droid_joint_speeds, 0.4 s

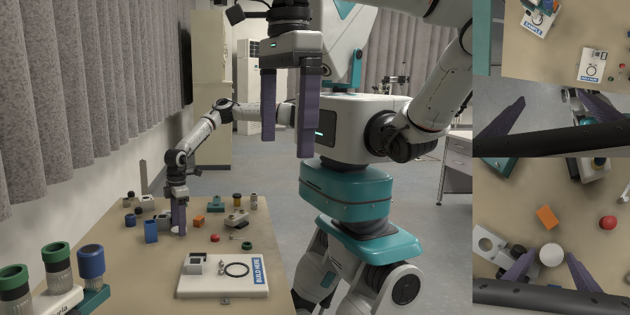R joints 94 43 -122 85 -84 62 -149, 506 -290 757, 0 0 -100, -15 99 0, 76. L joints -17 136 39 89 134 -101 26, 400 331 1181, 0 0 -100, 0 -100 0, 128. Torso joints 325. Base. Camera 641 820 1284, -30 -93 -24, -95 30 0

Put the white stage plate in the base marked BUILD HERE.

[0.00, 0.00, 0.00, 0.00, 0.00, 0.00, 0.00, 0.72, 0.00, 0.00, 0.00, 0.00, 0.00, 0.00, 0.00, 0.00, 0.000, 0.000, 0.000, 0.000]
